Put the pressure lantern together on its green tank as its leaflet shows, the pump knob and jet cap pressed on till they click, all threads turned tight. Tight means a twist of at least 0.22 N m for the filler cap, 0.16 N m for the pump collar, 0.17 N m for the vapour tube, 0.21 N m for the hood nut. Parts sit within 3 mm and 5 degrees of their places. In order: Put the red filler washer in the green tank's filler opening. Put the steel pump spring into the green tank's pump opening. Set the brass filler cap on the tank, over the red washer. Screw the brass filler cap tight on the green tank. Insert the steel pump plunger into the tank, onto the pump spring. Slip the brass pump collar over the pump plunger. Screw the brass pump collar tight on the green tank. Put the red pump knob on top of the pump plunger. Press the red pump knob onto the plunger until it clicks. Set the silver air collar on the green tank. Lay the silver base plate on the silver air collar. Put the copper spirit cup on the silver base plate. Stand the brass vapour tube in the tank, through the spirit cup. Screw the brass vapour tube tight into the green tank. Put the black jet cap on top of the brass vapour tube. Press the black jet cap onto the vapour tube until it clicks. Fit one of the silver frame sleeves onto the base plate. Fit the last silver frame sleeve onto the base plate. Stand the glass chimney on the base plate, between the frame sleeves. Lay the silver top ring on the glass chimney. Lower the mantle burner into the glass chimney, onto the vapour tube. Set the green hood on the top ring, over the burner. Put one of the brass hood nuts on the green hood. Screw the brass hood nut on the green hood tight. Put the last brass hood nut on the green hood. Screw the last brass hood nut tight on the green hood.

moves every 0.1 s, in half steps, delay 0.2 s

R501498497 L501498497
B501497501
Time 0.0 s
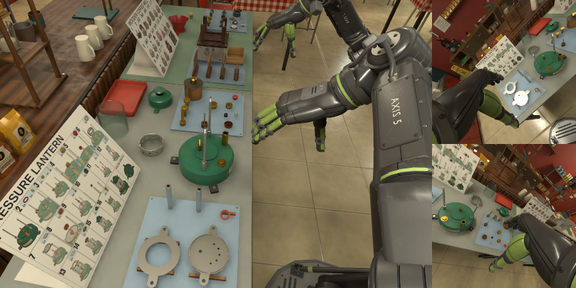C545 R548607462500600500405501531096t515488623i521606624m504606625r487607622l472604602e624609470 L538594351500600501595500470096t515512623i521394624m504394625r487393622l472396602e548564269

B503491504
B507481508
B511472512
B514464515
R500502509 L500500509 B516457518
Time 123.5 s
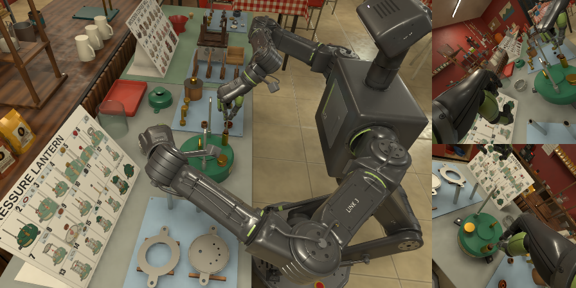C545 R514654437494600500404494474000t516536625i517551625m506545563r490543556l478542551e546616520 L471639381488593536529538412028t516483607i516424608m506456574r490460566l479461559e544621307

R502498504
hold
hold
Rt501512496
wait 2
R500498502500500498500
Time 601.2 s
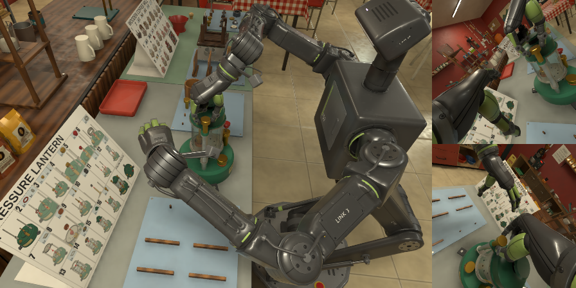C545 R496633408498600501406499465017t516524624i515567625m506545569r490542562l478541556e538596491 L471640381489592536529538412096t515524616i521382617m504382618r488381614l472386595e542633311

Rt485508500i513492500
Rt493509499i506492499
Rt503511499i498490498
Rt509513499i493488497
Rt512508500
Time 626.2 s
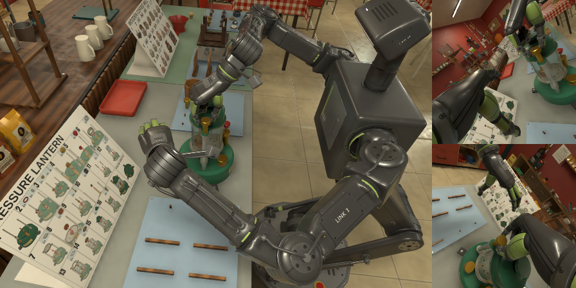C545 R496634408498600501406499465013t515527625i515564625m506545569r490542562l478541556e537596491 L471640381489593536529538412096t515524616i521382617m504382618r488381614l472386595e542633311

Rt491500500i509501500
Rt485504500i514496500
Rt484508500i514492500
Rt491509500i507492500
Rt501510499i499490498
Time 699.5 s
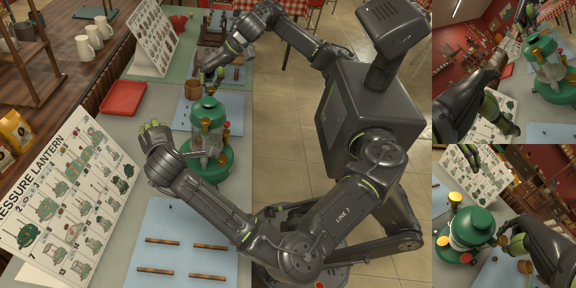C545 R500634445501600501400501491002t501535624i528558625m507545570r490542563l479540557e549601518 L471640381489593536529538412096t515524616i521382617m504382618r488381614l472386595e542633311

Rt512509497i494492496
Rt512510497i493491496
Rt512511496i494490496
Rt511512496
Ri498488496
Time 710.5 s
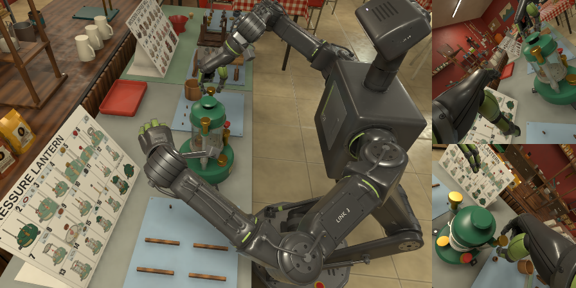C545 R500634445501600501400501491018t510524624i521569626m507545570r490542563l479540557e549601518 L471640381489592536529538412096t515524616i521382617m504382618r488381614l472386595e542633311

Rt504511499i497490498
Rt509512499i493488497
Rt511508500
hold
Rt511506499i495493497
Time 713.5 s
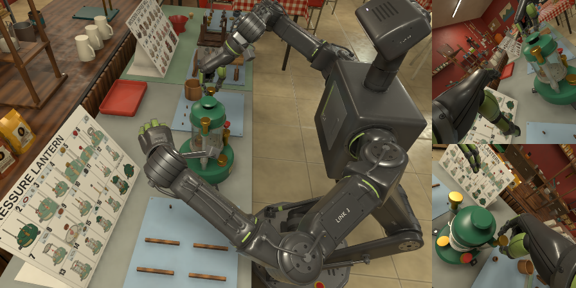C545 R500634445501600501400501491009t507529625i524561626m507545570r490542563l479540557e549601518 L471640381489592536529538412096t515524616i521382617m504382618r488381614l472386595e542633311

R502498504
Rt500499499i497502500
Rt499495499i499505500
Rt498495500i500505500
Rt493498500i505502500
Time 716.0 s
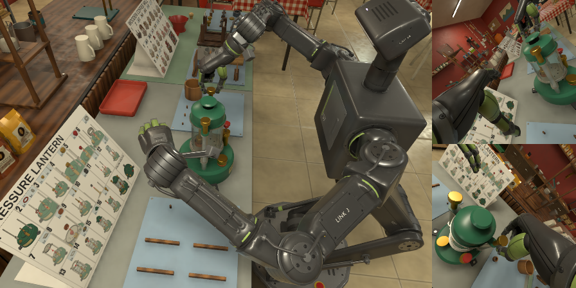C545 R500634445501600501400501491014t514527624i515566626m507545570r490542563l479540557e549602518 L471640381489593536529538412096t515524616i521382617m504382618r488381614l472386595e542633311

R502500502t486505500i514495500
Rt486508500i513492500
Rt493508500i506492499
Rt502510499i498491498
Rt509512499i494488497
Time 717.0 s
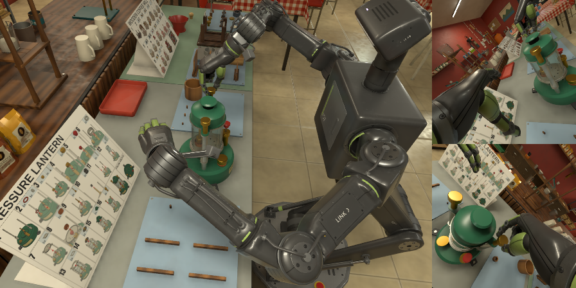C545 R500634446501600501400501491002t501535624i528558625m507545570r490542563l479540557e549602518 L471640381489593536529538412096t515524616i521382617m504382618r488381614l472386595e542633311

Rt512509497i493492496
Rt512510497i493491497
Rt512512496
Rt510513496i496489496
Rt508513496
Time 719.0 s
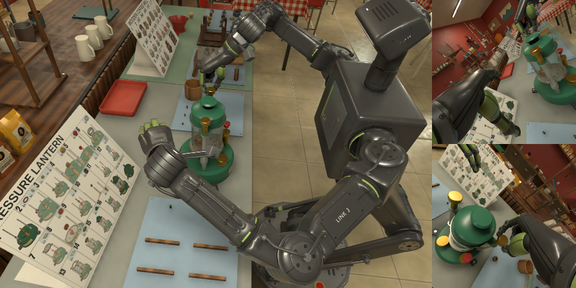C545 R500634446501600502400501491003t502534624i528558625m507545570r490542563l479540557e549602518 L471640381489593536529538412096t515524616i521382617m504382618r488381614l472386595e542633311

Rt512510497i494491496
Rt512511497i494490497
Ri495489497
Rt509513496
Rt503499500i497501500
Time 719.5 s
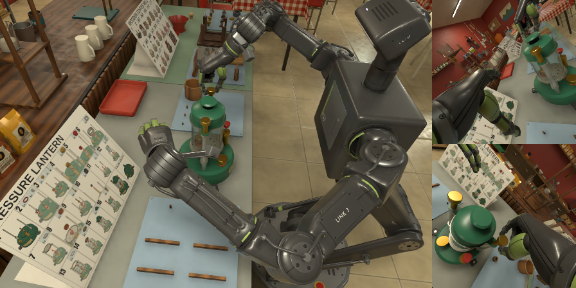C545 R500634445501600501400501491011t510529624i520564626m507545570r490542563l479540557e549602518 L471640381489593536529538412096t515524616i521382617m504382618r488381614l472386595e542633311

Rt502496500i499504500
Rt500495500i500504500
Rt496497499i505502499
Rt489501500i510499500
Rt485506500i514495500
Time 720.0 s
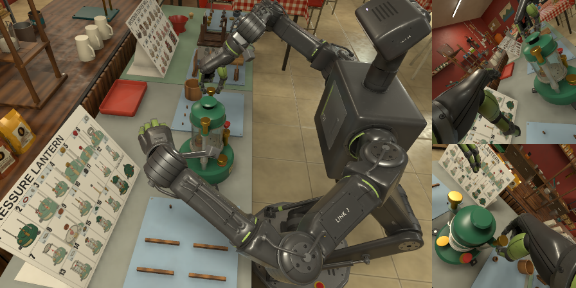C545 R500634445501600501400501491016t515526624i515568626m507545570r490542563l479540557e549602518 L471640381489593536529538412096t515524616i521382617m504382618r488381614l472386595e542633311

Rt487508500i512493500
Rt495509499i505492499
Rt504511499i497490498
Rt509512499i493488497
Rt512509500
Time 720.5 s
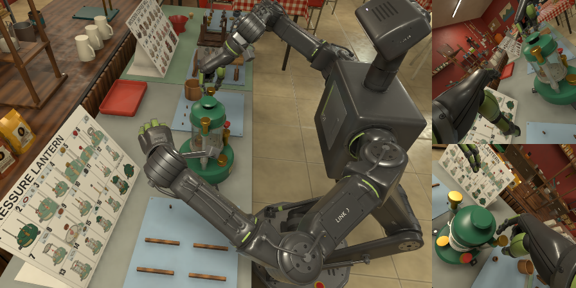C545 R500634445501600502400501491007t498531624i532562625m507545570r490542563l479540557e549602518 L471640381489593536529538412096t515524616i521382617m504382618r488381614l472386595e542633311

Ri495492498
Rt511508499i495492497
Rt511509498i494492497
Rt512509497i494492496
Rt512510496i493492496
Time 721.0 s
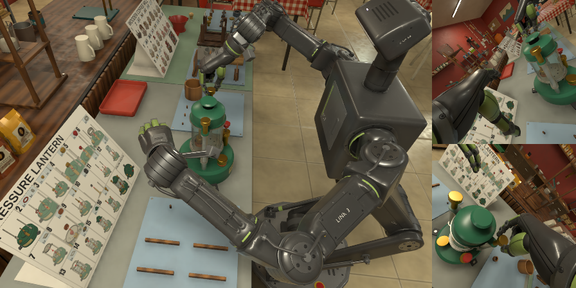C545 R500634445501600501400501491005t502532625i528559626m507545570r490542563l479540557e549602518 L471639381489592536529538412096t515524616i521382617m504382618r488381614l472386595e542633311

Rt512511496i494491496
Ri494490496
Rt508513496
Rt503500500i497502500
Rt501497500i498504500
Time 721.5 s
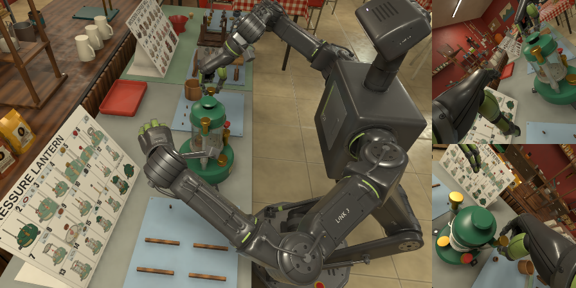C545 R500634445501600501400501491011t512528624i519563625m507545570r490542563l479540557e549602518 L471640381489592536529538412096t515524616i521382617m504382618r488381614l472386595e542633311

Rt500495500i499505500
Rt497497500i502503500
Rt491499500i508500500
Rt486504500i513496500
Rt486507500i514493500
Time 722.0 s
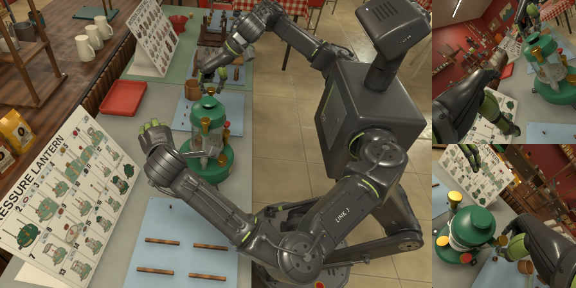C545 R500634446501600501400501491017t515524624i515568625m507545570r490542563l479540557e549602518 L471639381489593536529538412096t515524616i521382617m504382618r488381614l472386595e541633311

Rt492508500i508493500
Rt501510500i500491499
Rt508512499i494488497
Rt510512498i493488496
Rt511508499i495492497
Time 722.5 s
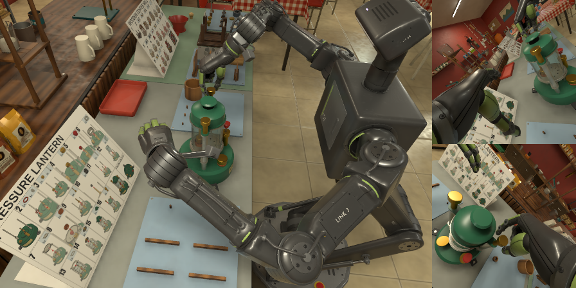C545 R500634445501600502400501491008t498531625i532562626m507545570r490542563l479540557e549602518 L471640381489592536529538412096t515524616i521382617m504382618r488381614l472386595e542633311

Rt511507499i495492497
Rt512507499i494492497
Rt513508498i494493497
Rt513509497i493492496
Rt514510497i493492496
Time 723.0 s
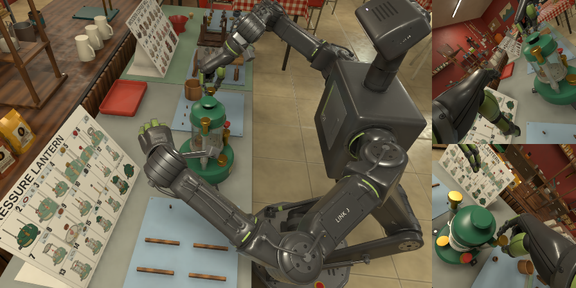C545 R500634445501600501400501491004t501533624i528559625m507545570r490542563l479540557e549602518 L471640381489593536529538412096t515524616i521382617m504382618r488381614l472386595e542633311

Rt514511497i494491496
Rt514512497i496490497
hold
Rt508509498i498491498
Rt507501499i498499499
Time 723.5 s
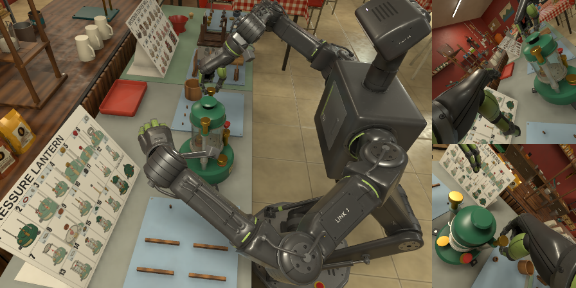C545 R500635445501600501400501491010t506529624i518564625m507545570r490542563l479540557e549602518 L471640381489592536529538412096t515524616i521382617m504382618r488381614l472386595e542633311

Rt506495500i498504500
Ri500504500
Ri500503500
hold
hold
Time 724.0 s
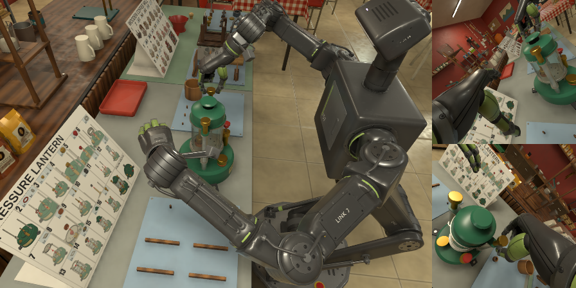C545 R500634445501600502400501491016t515525624i515568626m507545570r490542563l479540557e549602518 L471640381489592536529538412096t515524616i521382617m504382618r488381614l472386595e542633311

hold
Rm500500502r500500501
Rr500498503l500499502
Rm499500502l500499503
R502492502498498500500t500497501i500503500m499500502r500500502
R504476502498490502500r500500501
R504466504498486502500t500498500
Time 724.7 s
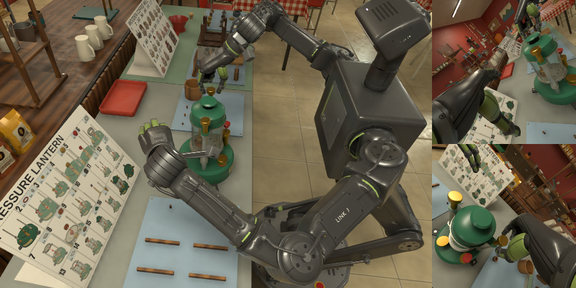C545 R500634445501600501400501491019t515523624i515570626m506545572r490540565l479539559e549602518 L471640381489593536529538412096t515524616i521382617m504382618r488381614l472386595e542633311

R504468504498490500500m500499501
R504480504498494500500
hold
R502496502
hold
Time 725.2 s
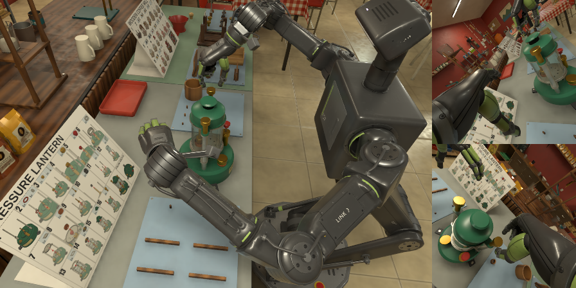C545 R500628446500600500401500483023t515521624i515573626m506544574r490540566l479539560e550601520 L471639381489592536529538412096t515524616i521382617m504382618r488381614l472386595e542633311

hold
Rt500499500i500501500
Rt500494501i501508501m500500508
Rt500483502i501518501m499506527
Rt500474500i504526500m498532546
Rt500475497i506524497m500554539
Ri507514497m502549520
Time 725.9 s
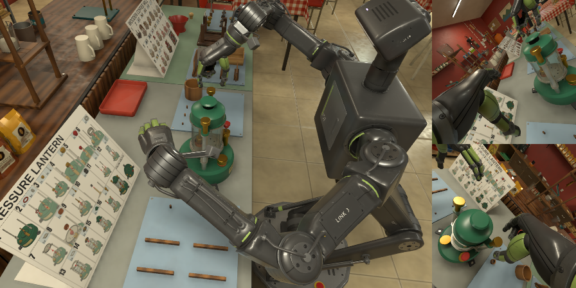C545 R500628446500600500402500483035t515513626i516582627m506543586r490540566l479539560e550601520 L471640381489593536529538412096t515524616i521382617m504382618r488381614l472386595e542633311

Rm502532504
Rm501514500
hold
R502502502t500514502i500488502m500490500
R502514502t500518502i500483502m500488500
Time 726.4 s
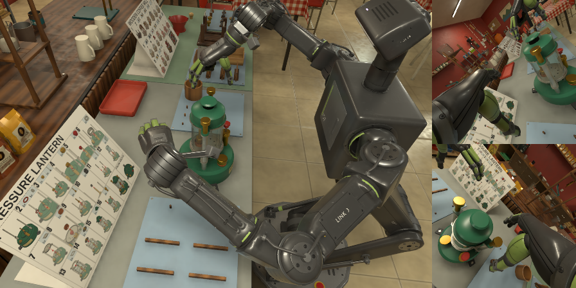C545 R500628446500600500402500483096t515488623i524606624m506605625r490540566l479539560e550601520 L471640381489593536529538412096t515524616i521382617m504382618r488381614l472386595e542633311

R502524502t500516501i500486501m500488500
R502524502t500511500i500490500m500488500
R502518500t500512500i500490500m500488500
R502510502t500508500i500490500m500488500
R502502502i500490500m500489500
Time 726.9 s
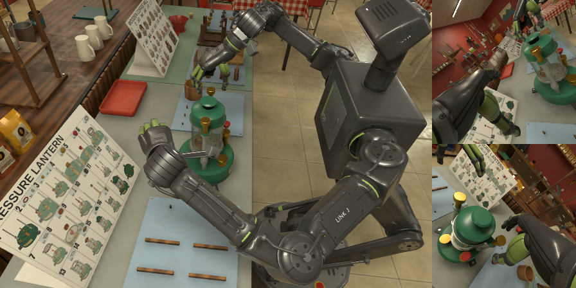C545 R500633446500600500402500483063t515509625i524586626m506587625r490540566l479539560e550603521 L471640381489593536529538412096t515524616i521382617m504382618r488381614l472386595e542633311

Rt500503500i500495500m500495500
Ri500496500m500496500
Rt500503500
Rt500501500i500498500
Rt501506499i500496499m500497499r500500499l500500499
Rt500502500i500500499m500499500r499500500l500499500
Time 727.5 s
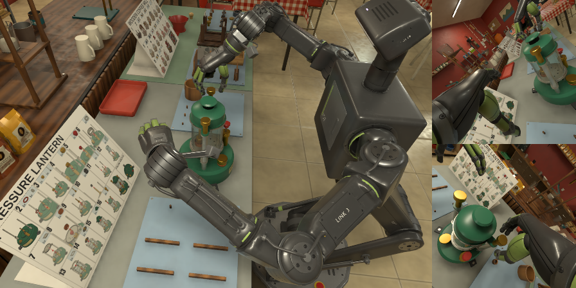C545 R500634446500600500402500483042t515517625i524574626m506574625r490540566l479539560e550604521 L471640381489593536529538412096t515524616i521382617m504382618r488381614l472386595e542633311

Rt500507500i500491500m500492500r499500500
R502498502t500511500i500489500m500489500r500500501
R502498502502498500500t500512500i500489500m500489500r501500500
Rt500504500i500499500m501500500l501501500
R502498502t500507498i499495498m500496498
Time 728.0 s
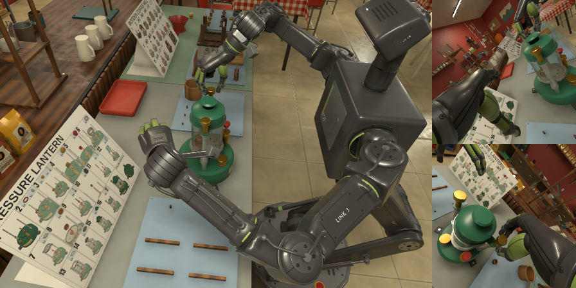C545 R500634446500600500402500482023t515527624i524565626m506566626r490540566l478538560e550604521 L471640381489593536529538412096t515524616i521382617m504382618r488381614l472386595e542633311

Rt502521493i498488496m499489495r500500497l500501498
Rt503533486i497481493m499483492l500500497
Rt503534485i497481493m499483492r500500497
Rt503534485i496480493m500483493r500500497l501501498
Rr500500497l501501498
Rr500500497l501501498
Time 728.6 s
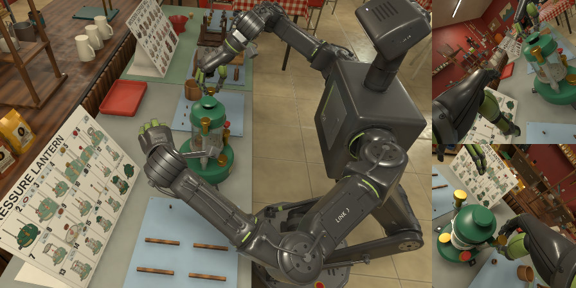C545 R500634446500600501402500482019t516530624i525563625m506564625r490540563l479539557e550604521 L471640381489593536529538412096t515524616i521382617m504382618r488381614l472386595e542633311

Rt502532486i497481493m499484493r500500497l500500498
Rt502530488i498482494m499485494l500500498
R502498502500502500500t501527490i498484495m499487495r500501497l500500498
R502498502500510500500t501525491i497485495m499488495l500500498
R502498502500516500500t501524491i497486495m499489495l500501498
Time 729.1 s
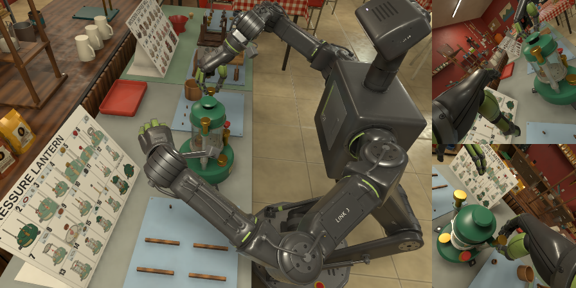C545 R500634446500600501402500482019t516529624i524563626m506563625r491540559l479540554e550604521 L471640381489593536529538412096t515524616i521382617m504382618r488381614l472386595e542633311

R502498502500518500500t501522492r499501499
R502498502500520500500i498487496m500490496l500501499
R502498502500520500500t503523492m500489496r499502499
R502498502500518500500t505525491i497487495m500488495
R502498502500518500500e497486488
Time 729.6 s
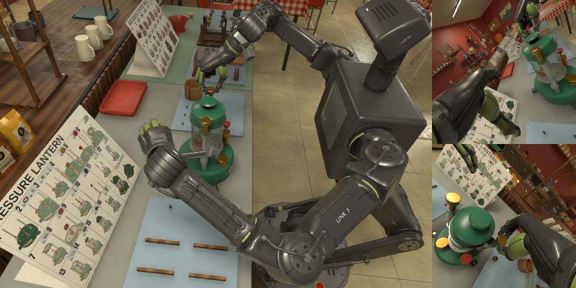C545 R500634446500600500400500494019t514529624i525562626m505563625r490541556l479541551e548602518 L471640381489592536529538412096t515524616i521382617m504382618r488381614l472386595e542633311

R502498502500520500500
R502498504500520500500t507525491
R502496504500520500500
R502496504500520500500t510526491i496487496
R502498502500520500500
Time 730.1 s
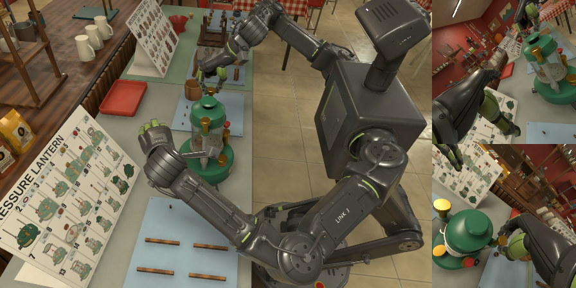C545 R500634445500600500401500514018t511530624i525561625m505564625r490543556l478542551e547599515 L471640381489592536529538412096t515524616i521382617m504382618r488381614l472386595e542633311

R502498502500520500500
R502498504500518500500t511525491
R502498504500514500500
R502498504500510500500t512523492i497488496m500488495
R502498502500508500500
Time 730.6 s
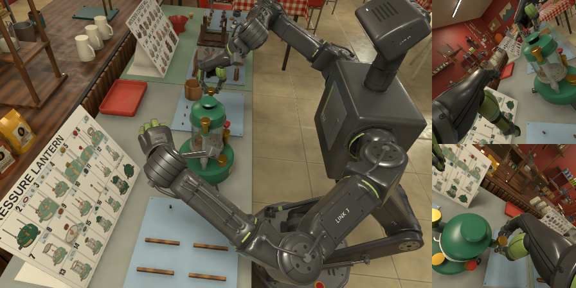C545 R500634445500600500404500530018t510529624i524562626m505564625r490543556l478542551e545597511 L471640381489592536529538412096t515524616i521382617m504382618r488381614l472386595e541633311

R502498502500506500500e500492494
R502498502500506500500e502486494
R502498502500508500500e502488494
R502498502500508500500t513524492e501488492
R502498504500508500500e501488492
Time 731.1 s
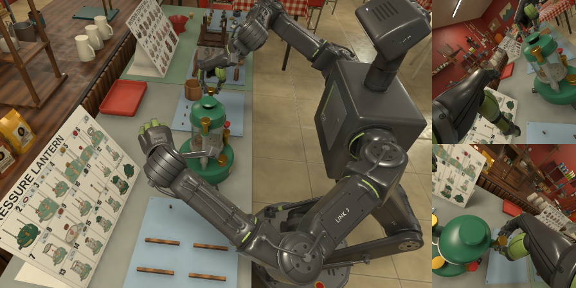C545 R500634445500600500407500536019t511529624i524562626m506564625r490543556l478542551e545595509 L471640381489592536529538412096t515524616i521382617m504382618r488381614l472386595e542633311

R502498504500508500500e502490494
R502498502500508500500e501488492
R502498502500508500500e501488492
R502498502500508500500e501490492
R502498502500508500500e501490492
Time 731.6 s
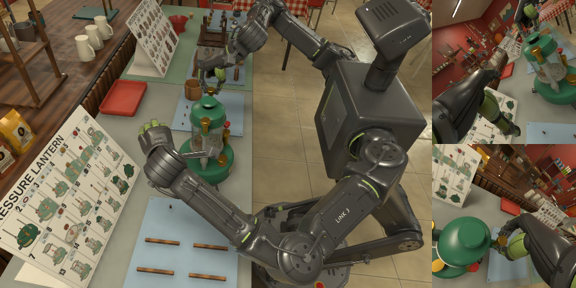C545 R500634445500600501409500542019t513529624i524562626m506564625r490543556l478542551e546592508 L471640381489592536529538412096t515524616i521382617m504382618r488381614l472386595e542633311

R502498502500508500500e501488492
R502498504500508500500t513524491e501490492
R502498504500508500500e499494492
R502498502500510500500
R502498504500510500500t508525491i498487495m500487494
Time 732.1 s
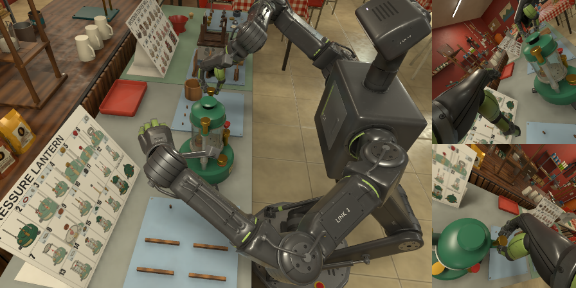C545 R499634445500600501412500548019t513529624i524562626m506564625r490543556l478542551e547589506 L471640381489592536529538412096t515524616i521382617m504382618r488381614l472386595e542633311

R504498504500514500500t497521492i498486494m500485493e503484488
R508496503500518498500t490514494i499489495m500488494e507474481
R512496501500518498500t489507498i499490497m499488496e504478480
R512496501500516500500t489503500i499492497m499490496e505480482
R512496503500510500500t489502500i498492498
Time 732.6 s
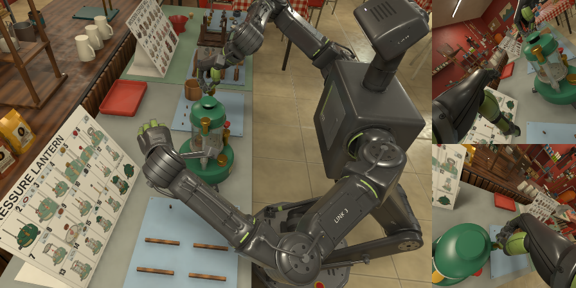C545 R498634446500600500418500558000t529550617i523556624m506560624r490543556l478542551e547586503 L470640381489593536529538412096t515524616i521382617m504382618r488381614l472386595e542633311

R512498503t489499501i499493498m500491496
Rt488495503i499496499m500493498
Rt488492504i500497499m500495498
R504498502500500500500t488490504i500498499m500495498
Rm500495498
Rt489493503r500500501l500500501
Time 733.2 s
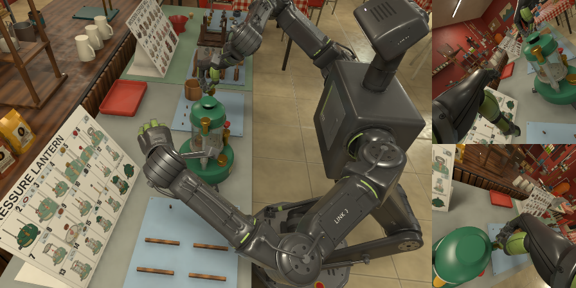C545 R498634445500600500423500564000t528548619i523556625m506561625r490543556l478542551e548583501 L470640381489592536529538412096t515524616i521382617m504382618r488381614l472386595e542633311

Rm500495499
R508500503t492493504i500498500
Rt492488504i500502500m500500499r500499502l500500501
Rt490480505i501511501m500508500r500497504l501498505
Rt490475505i501516501m500513500r500499505l501497505
Rt489476503i500514500r500499504l501498505
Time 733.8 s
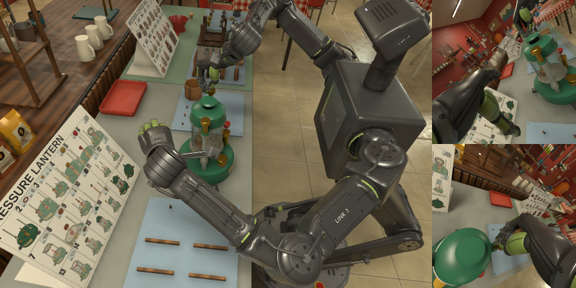C545 R497633445499600500424499564000t527546620i524556625m506560626r490542557l478542552e548583500 L471640381489592536529538412096t515524616i521382617m504382618r488381614l472386595e542633311

Rt488484500l500499504
Rt494494500r500500502l500500502
Rt499500500i500501500r500500502l500500501
Rt501503500r500500502
Rr500500502
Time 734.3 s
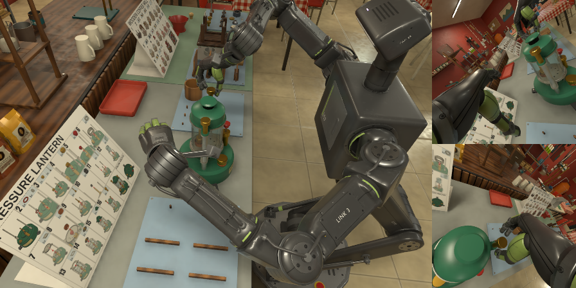C545 R498633446500600500423500564041t514517624i524573625m506573626r490540563l478539559e548583501 L471639381489593536529538412096t515524616i521382617m504382618r488381614l472386595e542633311

hold
Rt501501500
hold
R504498502500498500500
R508498501500484500500
R512498503500468498500
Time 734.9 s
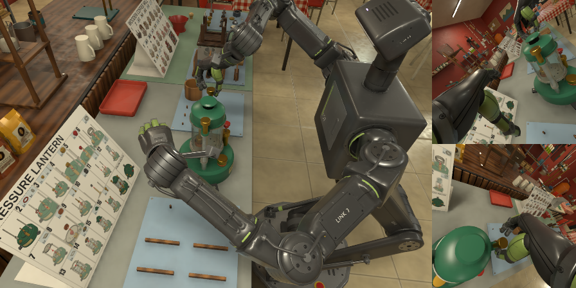C545 R498634446500600500423500564038t515520624i524573625m506573626r490540566l478539559e547583500 L471640381489592536529538412096t515524616i521382617m504382618r488381614l472386595e542633311

R510498505500462498500
R506498504500462500500
R504500502500462500500
R504500502500462500500
R506498502500462500500e515512533
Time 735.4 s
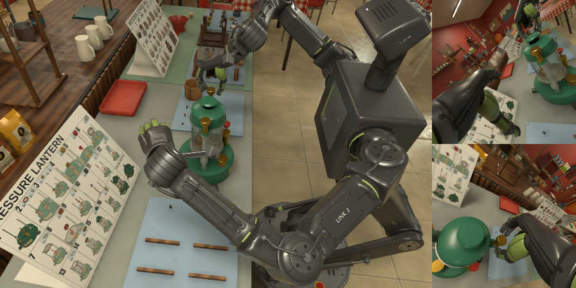C545 R500634446501600500409500541038t515520624i524573625m506573626r490540566l478539559e550586508 L471639381489592536529538412096t515524616i521382617m504382618r488381614l472386595e542633311

R506498502498464500500
R504498504498464500500
R504498504500462500500
R504498502500464500500
R504498502500468500500
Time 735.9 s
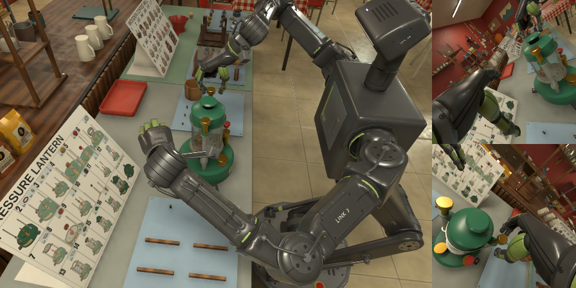C545 R501634446501600500400501506038t515520624i524573625m506573626r490540566l478539559e553590516 L471640381489592536529538412096t515524616i521382617m504382618r488381614l472386595e541634311

R504498502498478500500
hold
R502498502500498500500
hold
R502498500
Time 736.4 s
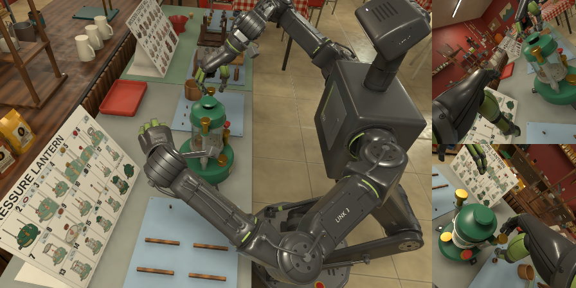C545 R501634446501600500402501482038t515520624i524573625m506573626r490540566l478539559e555594521 L471640381489593536529538412096t515524616i521382617m504382618r488381614l472386595e541634311

hold
hold
R498498502t500506500i500495500m500494500
R494496500498502502500t500512500i500489500m500488500
Rt500512500i500489500m500489500
Rt500504500i500496500
